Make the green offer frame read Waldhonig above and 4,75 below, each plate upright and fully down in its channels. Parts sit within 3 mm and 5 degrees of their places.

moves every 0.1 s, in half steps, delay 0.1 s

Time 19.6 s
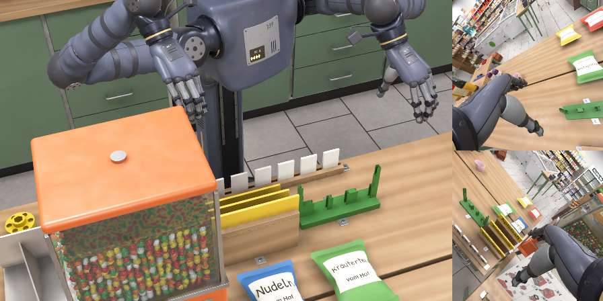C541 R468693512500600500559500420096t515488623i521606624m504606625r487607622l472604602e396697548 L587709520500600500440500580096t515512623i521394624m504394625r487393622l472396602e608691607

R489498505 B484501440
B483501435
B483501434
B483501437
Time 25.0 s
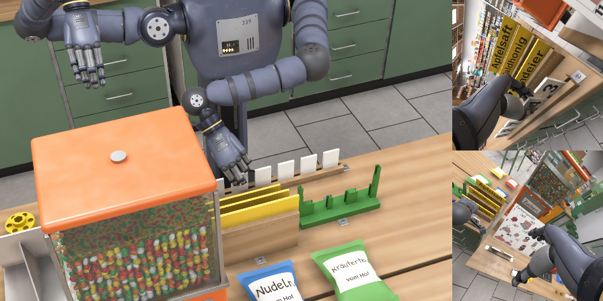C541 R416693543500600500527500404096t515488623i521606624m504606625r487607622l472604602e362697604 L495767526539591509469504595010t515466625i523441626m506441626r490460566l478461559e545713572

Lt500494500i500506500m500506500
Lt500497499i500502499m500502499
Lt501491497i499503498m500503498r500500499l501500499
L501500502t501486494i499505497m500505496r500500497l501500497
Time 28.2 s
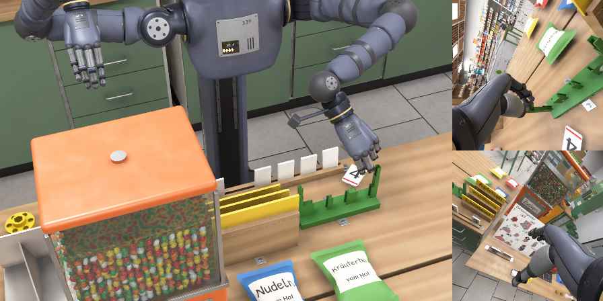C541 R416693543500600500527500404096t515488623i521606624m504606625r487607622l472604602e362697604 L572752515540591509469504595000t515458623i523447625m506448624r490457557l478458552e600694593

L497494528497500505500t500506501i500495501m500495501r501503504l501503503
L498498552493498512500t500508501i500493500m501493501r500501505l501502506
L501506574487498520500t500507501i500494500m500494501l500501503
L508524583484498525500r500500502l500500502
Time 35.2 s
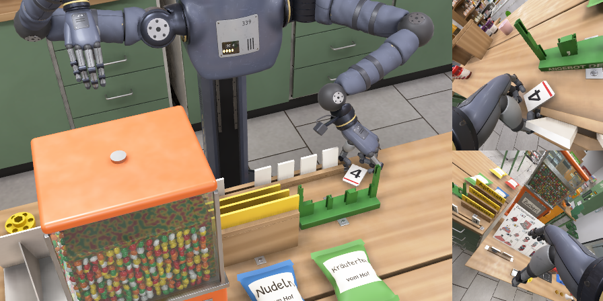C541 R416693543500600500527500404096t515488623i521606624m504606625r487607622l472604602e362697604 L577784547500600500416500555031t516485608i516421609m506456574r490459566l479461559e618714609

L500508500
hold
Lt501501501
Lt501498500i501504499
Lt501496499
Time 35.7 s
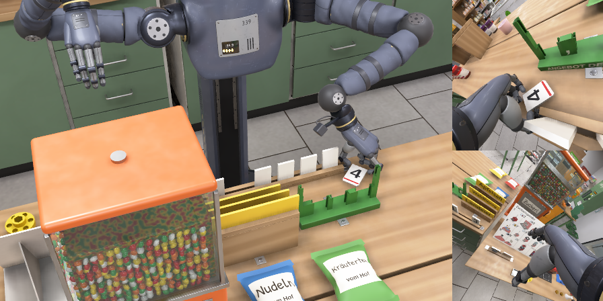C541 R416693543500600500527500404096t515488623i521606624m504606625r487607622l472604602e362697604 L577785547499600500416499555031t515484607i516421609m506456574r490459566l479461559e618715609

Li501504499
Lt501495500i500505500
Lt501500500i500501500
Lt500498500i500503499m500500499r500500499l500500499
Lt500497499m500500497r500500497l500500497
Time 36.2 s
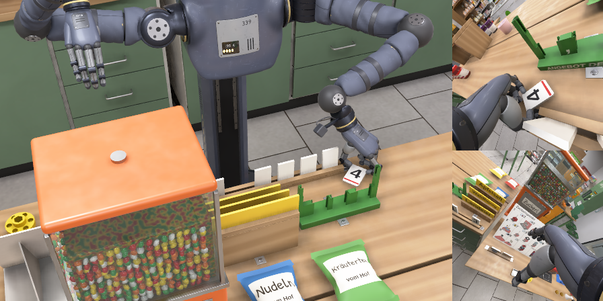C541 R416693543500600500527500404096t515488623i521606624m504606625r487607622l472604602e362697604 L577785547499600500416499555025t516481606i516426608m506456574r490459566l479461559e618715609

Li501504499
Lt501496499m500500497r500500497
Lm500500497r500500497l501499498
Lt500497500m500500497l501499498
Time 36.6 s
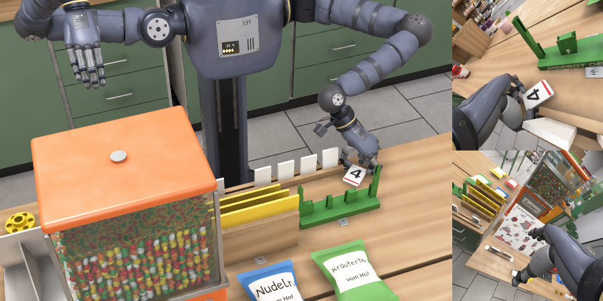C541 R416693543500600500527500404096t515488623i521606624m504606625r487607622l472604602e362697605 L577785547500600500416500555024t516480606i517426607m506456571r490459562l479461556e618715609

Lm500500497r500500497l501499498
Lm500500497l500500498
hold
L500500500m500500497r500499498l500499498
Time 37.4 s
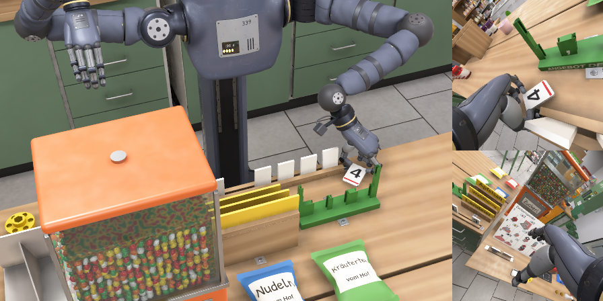C541 R416693543500600500527500404096t515488623i521606624m504606625r487607622l472604602e362697604 L577784547500600500416500555024t516480607i517426608m506456564r490458558l479459552e618714609

L500480500
L500478500
L500468500
L502456499
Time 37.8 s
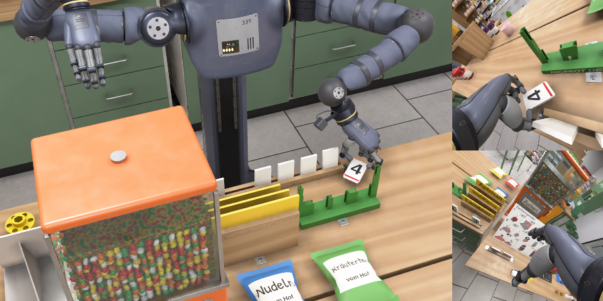C541 R416693543500600500527500404096t515488623i521606624m504606625r487607622l472604602e362697604 L577779547500600500416500555024t516480606i516426608m506455565r490458557l479459552e618712609

L500452500
L498454501
L500464500
L500474500
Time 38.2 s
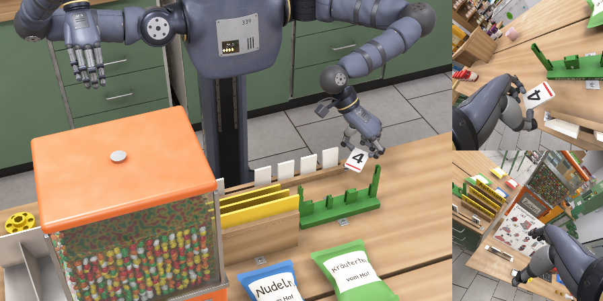C541 R416693543500600500527500404096t515488623i521606624m504606625r487607622l472604602e362697604 L577769547500600500416500555024t516480606i516426608m506455565r490458557l479459552e619708611

L500486500
hold
hold
L499498496499502498500e497490497
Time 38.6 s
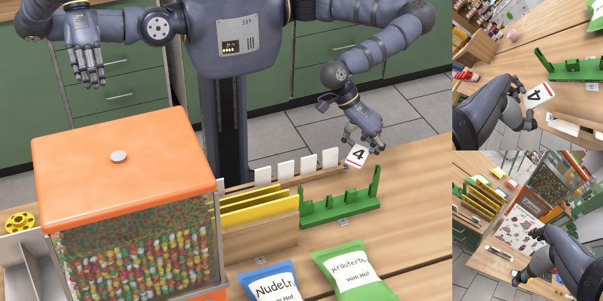C541 R416693543500600500527500404096t515488623i521606624m504606625r487607622l472604602e362697604 L577767547500600500416500555024t516480606i516426608m506455565r490458557l479459552e619706611

L495494491498506494500
L493492489499512488500
L491492490497518482500
L491492490496524478500
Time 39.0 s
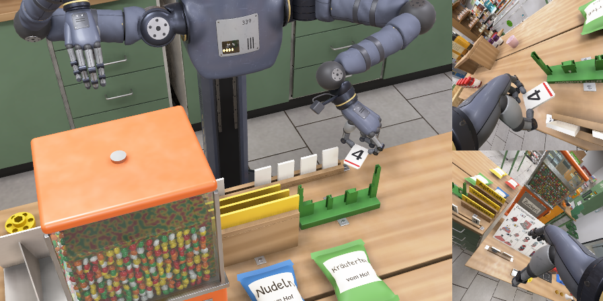C541 R416693543500600500527500404096t515488623i521606624m504606625r487607622l472604602e362697604 L577766545506600499420506560024t516480606i516426608m506455565r490458557l479459552e618704609

L491492490496526476500
L491492488496526476500
L491490488496526476500
L489490489496526476500
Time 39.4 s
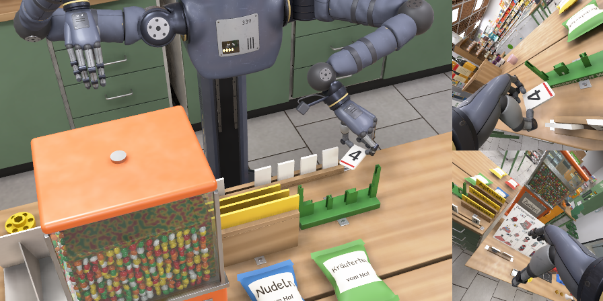C541 R416693543500600500527500404096t515488623i521606624m504606625r487607622l472604602e362697604 L575764542523597493436521574024t516480606i516426608m506455565r490458557l479459552e615703606

L489490489496524476500
L488492487496524478500e489484489
L490490486496526478500
L490490486494526477500
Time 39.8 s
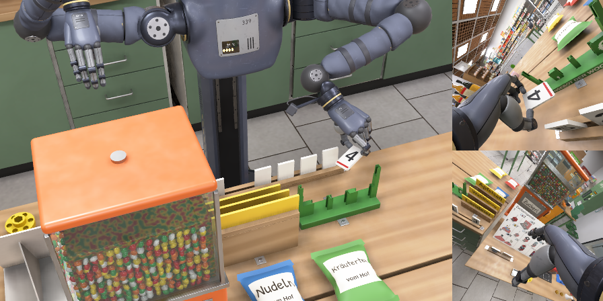C541 R416693543500600500527500404096t515488623i521606624m504606625r487607622l472604602e362697604 L573761539538591484456533584024t516480606i516426608m506455565r490458557l479459552e613700603

L488490487494526477500
L490490486496526476500
L490490486496526476500
L490492486496526476500e491482496
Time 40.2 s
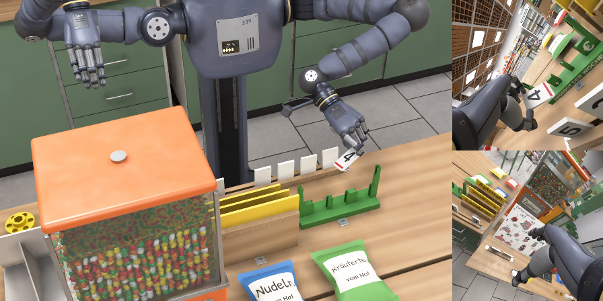C541 R416693543500600500527500404096t515488623i521606624m504606625r487607622l472604602e362697604 L571759536550582472481542589024t516480606i516426608m506455565r490458557l479459552e611698602

L490492486496524476500e495482497
L490490484496524478500e496488499
L491490484496526478500e499490502
L492490486496526476500e506502507
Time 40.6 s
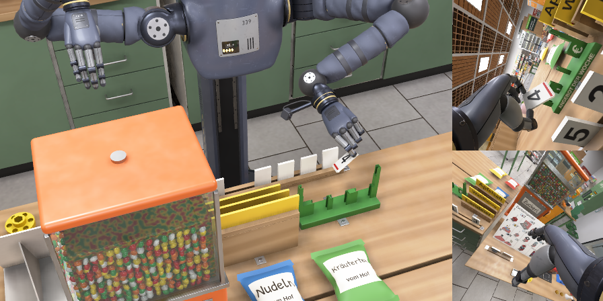C541 R416693543500600500527500404096t515488623i521606624m504606625r487607622l472604602e362697604 L569756532557571459506546589024t516480606i516426608m506455565r490458557l479459552e610695602

L492492486496526476500e511516510
L492494486496526476500e516520512
L492492486496526476500e516520514
L492492486496526476500e519522518
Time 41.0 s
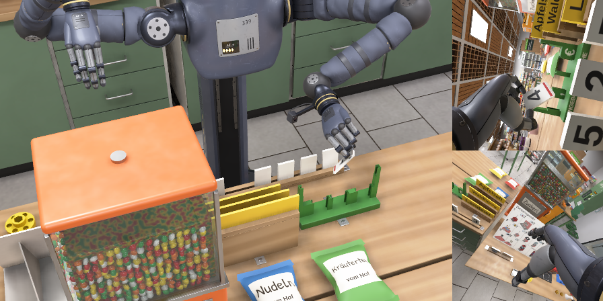C541 R416693543500600500527500404096t515488623i521606624m504606625r487607622l472604602e362697604 L567754528559559445532545583024t516480606i516426608m506455565r490458557l479459552e612697603

L492492486496526478500e520522521
L492492486494526479500e515520519
L492494486494526477500e518518520
L494494485496526476500e516510521
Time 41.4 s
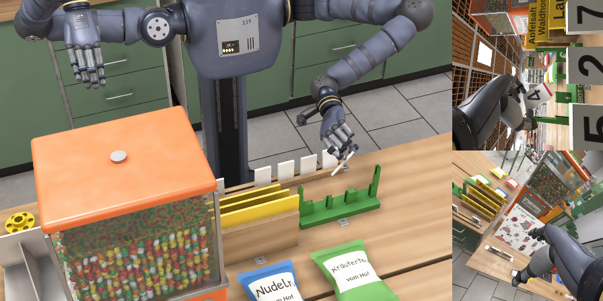C541 R416693543500600500527500404096t515488623i521606624m504606625r487607622l472604602e362697604 L565752524557546432556540573024t516480606i516426608m506455565r490458557l479459552e616701607

L494496485496526476500e513508519
L494494485496526476500e511512518
L494496485496526478500e511508518
L496496485496526478500e511500518
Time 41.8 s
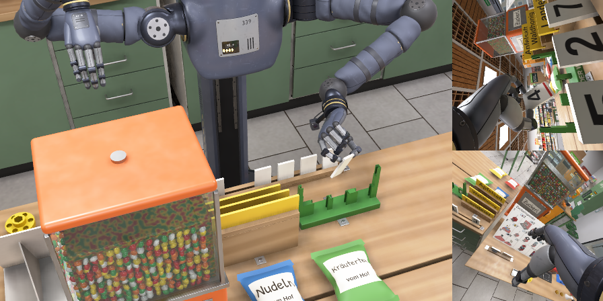C541 R416693543500600500527500404096t515488623i521606624m504606625r487607622l472604602e362697604 L563750520549534420575530559024t516480606i516426608m506455565r490458557l479459552e619703611

L494496485496526476500e508504514
L494496487496526476500e511510518
L494498487496526478500e508508514
L498500486496526478500e505502511
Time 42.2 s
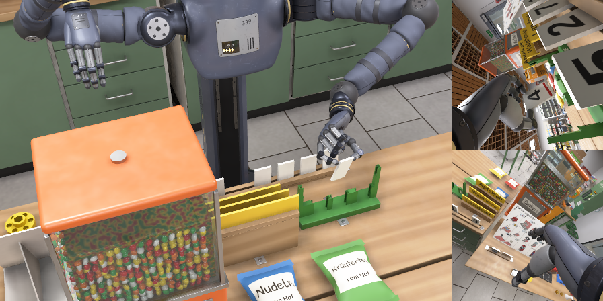C541 R416693543500600500527500404096t515488623i521606624m504606625r487607622l472604602e362697604 L562749516537523410590516541024t516480606i516426608m506455565r490458557l479459552e621705615

L496500486496526476500e505502509
L494500487496524478500
L494502485497522480500
L493506481498514486500
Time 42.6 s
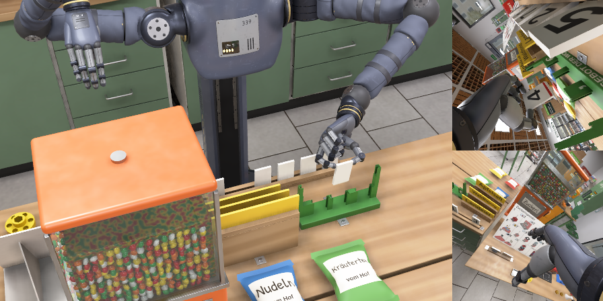C541 R416693543500600500527500404096t515488623i521606624m504606625r487607622l472604602e362697604 L560749513523515404597501523024t516480606i516426608m506455565r490458557l479459552e622705617

L492510479
L492504488500502500500
L497500497
hold
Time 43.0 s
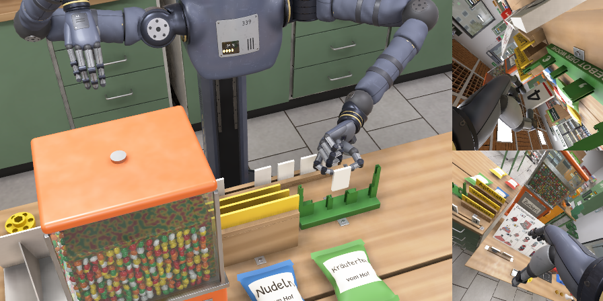C541 R416693543500600500527500404096t515488623i521606624m504606625r487607622l472604602e362697604 L558750509519513403598497519024t516480606i516426608m506455565r490458557l479459552e621707615

hold
L500500500
Lt499496499i501505498
L500506500
L501514502498500499500
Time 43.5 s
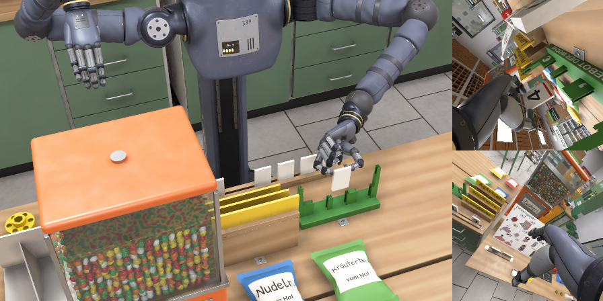C541 R416693543500600500527500404096t515488623i521606624m504606625r487607622l472604602e362697604 L558750509519513403598497519024t516480606i516426608m506455565r490458557l479459552e621707615

L501518502496500499500
L500520500
L500520500
L500522500e496512493
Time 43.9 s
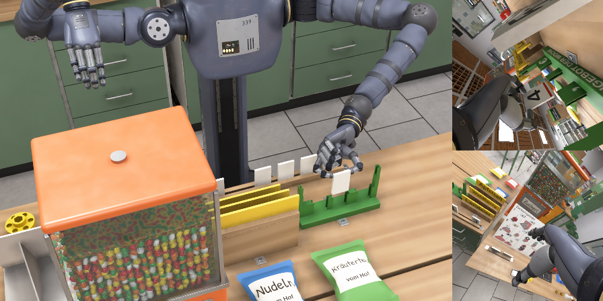C541 R416693543500600500527500404096t515488623i521606624m504606625r487607622l472604602e362697604 L559754510519512402598497519024t516480606i517426608m506455565r490458557l479459552e621711614

L500522500
L500524500502500501500
L500522500507500502500
L500520500511500503500
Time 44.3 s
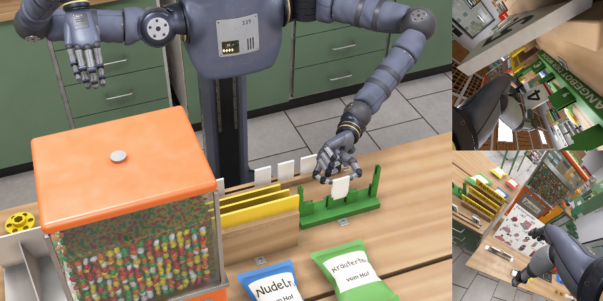C541 R416693543500600500527500404096t515488623i521606624m504606625r487607622l472604602e362697604 L558759509519512403598497519024t516480606i517426608m506455565r490458557l479459552e621714613

L500518500511500503500
L500514500511500503500
L500512500509500504500
L500508500507500502500
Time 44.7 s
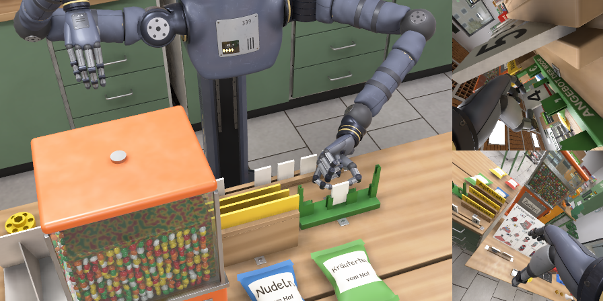C541 R416693543500600500527500404096t515488623i521606624m504606625r487607622l472604602e362697604 L558763509519520404598498518024t515480606i517426608m506455565r490458557l479459552e620713613

hold
hold
L500500500t500497500i501504499
Lt500499500i500501500
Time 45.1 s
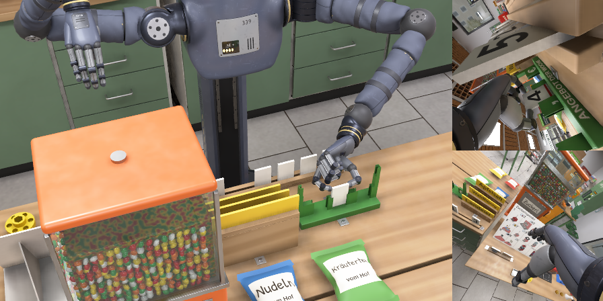C541 R416693543500600500527500404096t515488623i521606624m504606625r487607622l472604602e362697604 L558765509518524405598498518024t515480606i517426608m506455565r490458557l479459552e620713612

Lt500501500i500499500
Lt498502500i499498500
Lt499504500i500496499
Lt499505501i499495501
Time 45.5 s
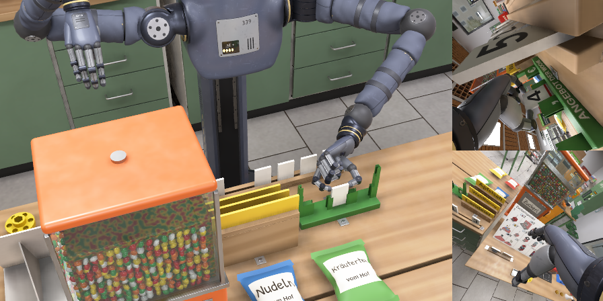C541 R416693543500600500527500404096t515488623i521606624m504606625r487607622l472604602e362697604 L559765509518524405598498518027t514481607i516425608m506455565r490458557l479459552e620713612

Lt500506504i499494505m500501504r500501504l500501503
Lm500501507
Lt501502503m500501507
Lt501501502m500500505r500500502l501502503
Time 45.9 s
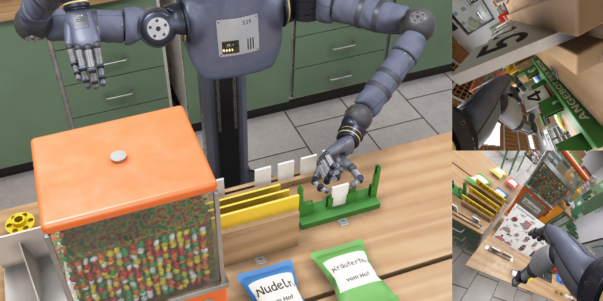C541 R416693543500600500527500404096t515488623i521606624m504606625r487607622l472604602e362697604 L558765509518524405598498518036t514488610i515418613m506456570r490459561l478460555e620713612

Lm500500503r500500502l501502503
Lr500500502
L501498502r500500502l500500502
L499490504r500500502
L498478507r500500502
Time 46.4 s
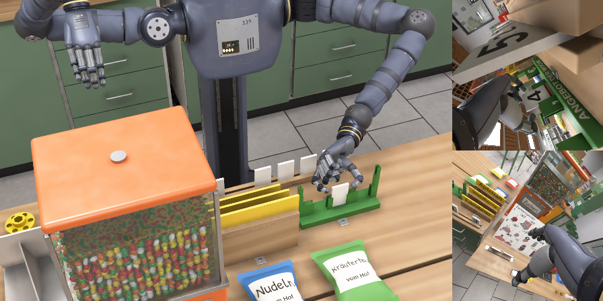C541 R416693543500600500527500404096t515488623i521606624m504606625r487607622l472604602e362697604 L558765510518524405598498518036t515488612i515418613m506457574r490459563l479462558e620713612

L496470509l500499501
L496466509502498501500r500501501e502464506
L496472507504490507500e492456494
L495478503505480511500e485458483
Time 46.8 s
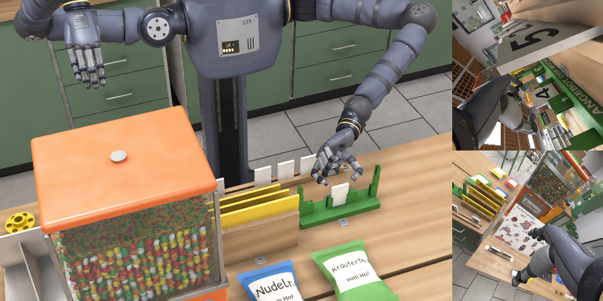C541 R416693543500600500527500404096t515488623i521606624m504606625r487607622l472604602e362697604 L558759511519525405598499519036t515488612i515418613m506457574r490459565l478461559e621708614

L495482503508474514500
L497482503509472516500
L497480503509472516500e485486483
L495480503509472516500e488490485
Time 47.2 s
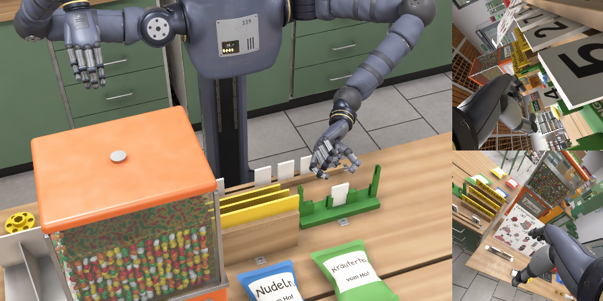C541 R416693543500600500527500404096t515488623i521606624m504606625r487607622l472604602e362697604 L558754512532532411593508536036t515488612i515418613m506457574r490460566l478461560e617700610

L495480503509472516500e483478482
L496480501508472514500e483476482
L496484501507478511500e486484485
L497488503504486507500e489488490
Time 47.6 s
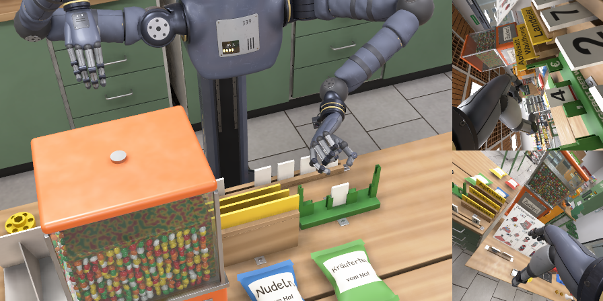C541 R416693543500600500527500404096t515488623i521606624m504606625r487607622l472604602e362697604 L557751513544541420583515554036t515488612i515418613m506457574r490460566l478461560e614696606

Le495492495
L500498500501498502500
hold
hold
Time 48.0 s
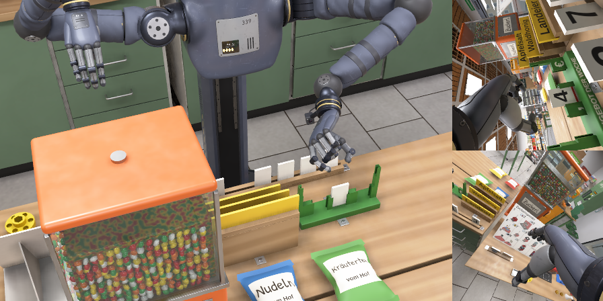C541 R416693543500600500527500404096t515488623i521606624m504606625r487607622l472604602e362697604 L557749514549546426577517562036t515488612i515418613m506457574r490460566l478461560e612694605

L500500500
Lt500502503i500497504m500500505
Lt501508509i502489510m499498521
Lt500516511i503481511m499477542
Lt500520508i507482507m500445544
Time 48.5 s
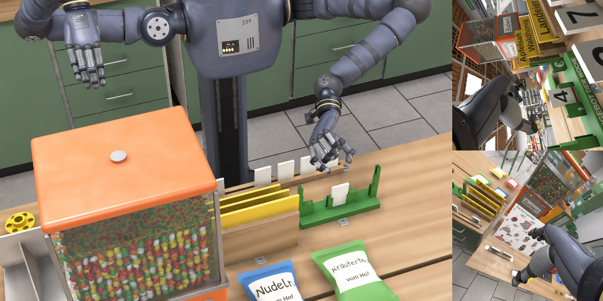C541 R416693543500600500527500404096t515488623i521606624m504606625r487607622l472604602e362697604 L557749514549546426577517562041t515491616i515413618m506457581r490460566l478461560e612694605

Li506492502m501447528
Lt501507500i505497500m501461508
Lt500503499i502498500m501482500
hold
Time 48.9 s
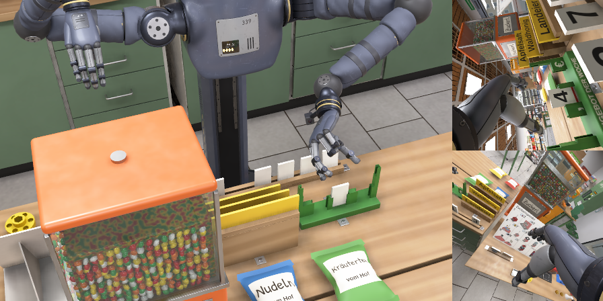C541 R416693543500600500527500404096t515488623i521606624m504606625r487607622l472604602e362697604 L557749514549546426577517562096t516511624i522396625m506402626r490460566l478461560e612694605

hold
hold
L499500498501494504500t499486502i501508501m500509500
L499502498504488507500t499482502i501512501m500512500
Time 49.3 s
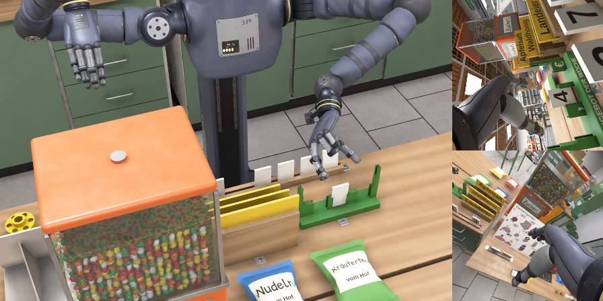C541 R416693543500600500527500404096t515488623i521606624m504606625r487607622l472604602e362697604 L557749514549546426577517562096t516512623i523396625m506393625r490460566l478461560e612694605

L499502496505480511500m500512500
L499500496506476515500t500489500i500504498m500512500
L497500497509474516500t500489500i500506499m500512500
L498500494509472516500t500488500i500509500m500512500
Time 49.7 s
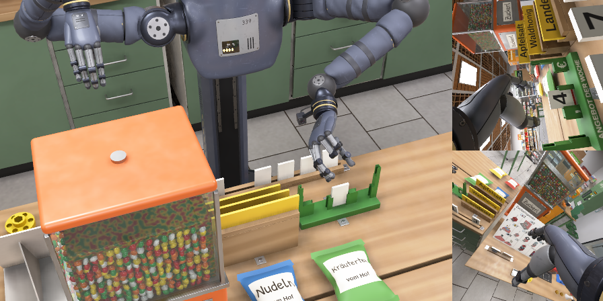C541 R416693543500600500527500404096t515488623i521606624m504606625r487607622l472604602e362697604 L557750513554553435566521572071t515494625i524408626m506408625r490460566l478461560e609694601

L498500494509472516500t500489500i500511500m500512500e473490476
L498500494508472514500t500491500i500511500m500512500
L498500494508470514500t500491500i500511500m500512500
L499502496509470516500t500491500i500512500m500511500
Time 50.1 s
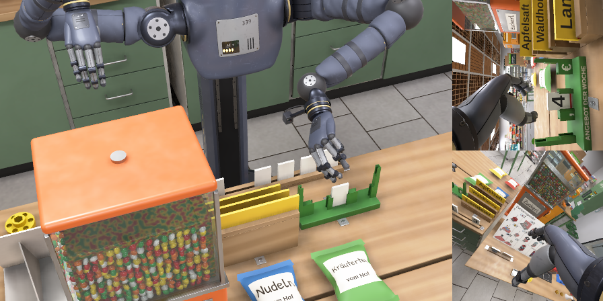C541 R416693543500600500527500404096t515488623i521606624m504606625r487607622l472604602e362697604 L557750513560564451546522586044t515481625i524420626m506424625r490460566l478461560e604693596

L501502496509472516500t500496500m500505500
L501502496509472516500t500496500i500507500m500504500
L500502494509472516500t501496499i500503499m500502499
L500504494509472516500t501492498i499504499m500505499r500499498l501500498e479500483
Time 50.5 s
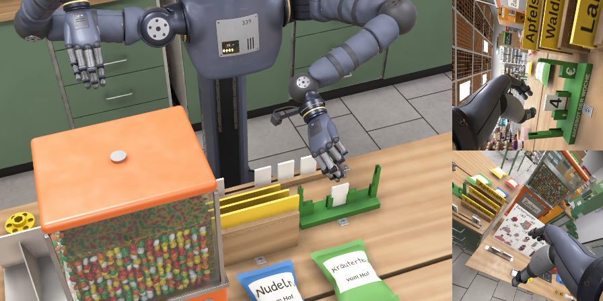C541 R416693543500600500527500404096t515488623i521606624m504606625r487607622l472604602e362697604 L557751512560573467526521594026t515473625i524431626m506433625r490460566l478461560e599694592

L501504496509472516500t500500499i500501500m500501500r500500501l501500500
L501504496507472517500t500502500r500500501
L503506495509472516500l500500501
L501506496509472516500m500499500
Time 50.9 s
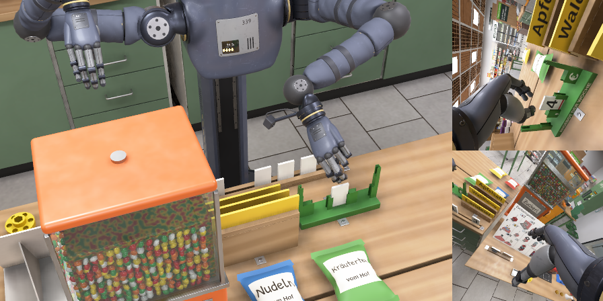C541 R416693543500600500527500404096t515488623i521606624m504606625r487607622l472604602e362697604 L557752512554583487499516599020t515470624i524435625m506436625r490460566l479461559e595695588

L501506496509472516500
L503508495509472516500
L503514495506478513500
L503520497504486507500
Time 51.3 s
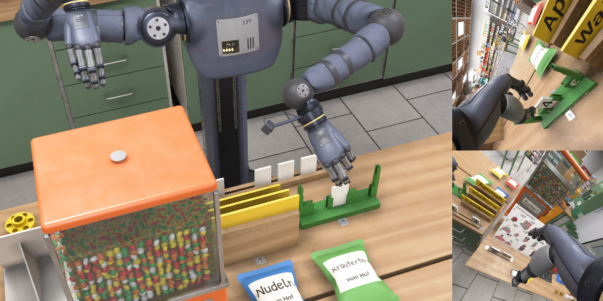C541 R416693543500600500527500404096t515488623i521606624m504606625r487607622l472604602e362697604 L557754511544590504476507597022t515471624i524435626m506435625r490460566l479461560e591698585

L501528498501492504500e492510494
L499532498
L500530500
L502526499
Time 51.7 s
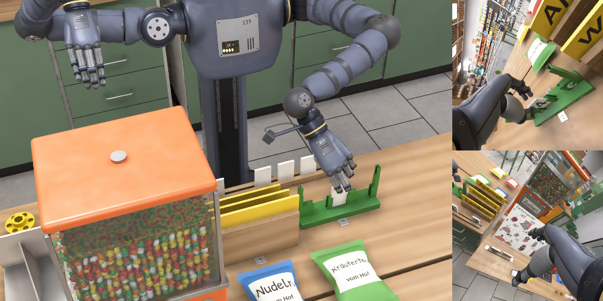C541 R416693543500600500527500404096t515488623i521606624m504606625r487607622l472604602e362697604 L557760511540591509469504595022t515471624i524435626m506435625r490460566l479461560e589701583

L502516499
hold
hold
hold
